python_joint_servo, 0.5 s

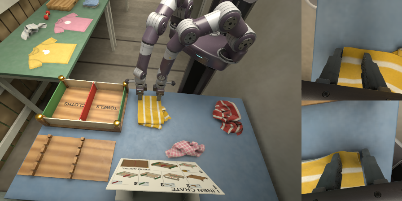R joints -12 54 56 48 4 20 -131, 459 -101 816, 3 3 -100, -66 -75 -4, 38. L joints -36 54 48 68 -18 10 12, 360 -10 816, 4 4 -100, 66 75 5, 38. Torso joints 850. Base. Camera 831 353 1644, -41 -38 -83, -74 67 6
right.servo_j([-0.204, 0.948, 0.974, 0.838, 0.077, 0.345, -2.287])
right.gripper.move(0.038)
left.servo_j([-0.620, 0.938, 0.838, 1.193, -0.318, 0.173, 0.209])
left.gripper.move(0.038)
torso.move(0.850)
base.move(0.000, 0.000, 0.000)

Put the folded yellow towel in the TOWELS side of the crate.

right.servo_j([-0.203, 0.958, 0.971, 0.832, 0.078, 0.344, -2.288])
left.servo_j([-0.619, 0.947, 0.836, 1.186, -0.318, 0.173, 0.207])
